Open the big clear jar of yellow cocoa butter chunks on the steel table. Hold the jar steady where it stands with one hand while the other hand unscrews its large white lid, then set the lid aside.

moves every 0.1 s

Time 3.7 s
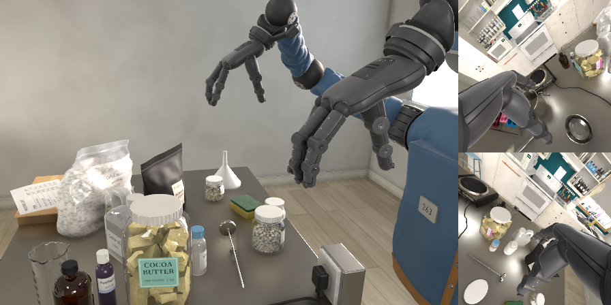C518 R502543475500600500403500477096t517487622i529606624m506607625r482607621e556536540 L532541360500600500597500522096t517513622i529394623m506393625r482393621e605531317

R501499500 L501499500
Rt500499499i500502499
Rt500492497i501509496m500505498r500502499
Rt500485493i502517490m500512493r499509495
R502498500t500480487i502520487m500520486r498516490
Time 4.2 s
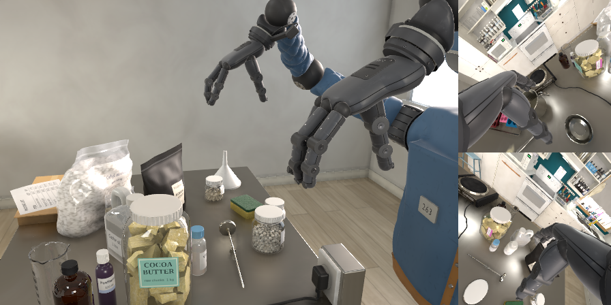C518 R502543475500600500403500477096t517480619i530613620m506612622r482610619e556536540 L532541360500600500597500522096t517513622i529394623m506393625r482393621e605532317

Rt500484489i502516487m500514489r498517488
Ri501509490m500510491
Rt500496496m500506495r499507494
Rr499505495
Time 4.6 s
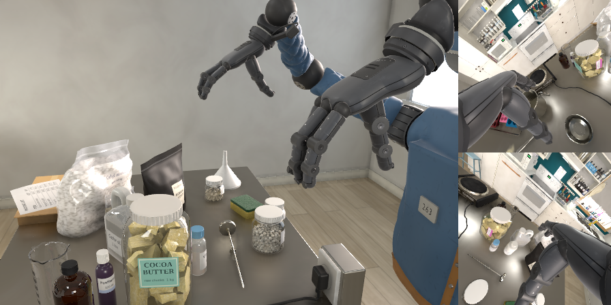C518 R502543475500600500403500477096t517465609i532629607m506629609r480627607e556536539 L532541360500600500597500522096t517513622i529394623m506393625r482393621e605532317

hold
Rt500500499m500500501r500499500
R500500498500501500500t500505504i499494506m500494506r501493507 L500500501501500501500
R499501496499502500500t500509508i499488509m500488509r501489509 L497502503503499502500
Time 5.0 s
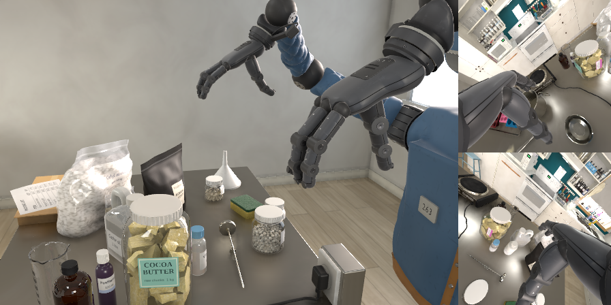C518 R502543475500600500402500478096t517465607i532628608m506629610r480627607e556536539 L531541360500600501597500522096t517513622i529394623m506393625r482393621e605532317

R496504491499504501500t500509508i500498501m500498501r501495504 L492506504507499503500
R492506486498507501500t500512507i500493503m500495502r500495503 L487511507511499504500
R490508481497509501500t500501502i500497503m500496503r500498502 L483514509513498505500
R488510479497511501500t500501500i500498502 L481516511515497506500
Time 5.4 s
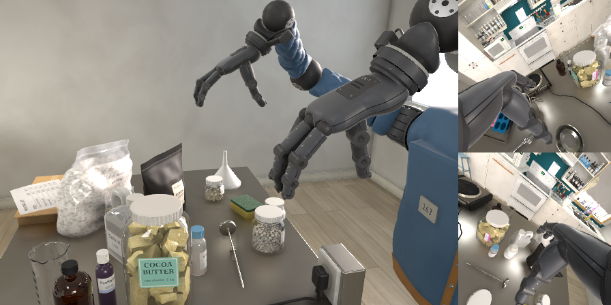C518 R498546469499600497401499488096t517476617i531620614m506621615r481620613e554536535 L525546364494599515597502525096t517513622i529394623m506393625r482393621e603537315

R488511479497511501500i500498502m500498502 L480517512516498507500
R488510479497511502500t500500499i500496503m500497502r500497502 L480517512516498507500
R488510479497511502500t500499500i500499501m500501500r500499500 L480517511516497507500
R488511479496511501500m500501499r500500499 L479518512516497507500
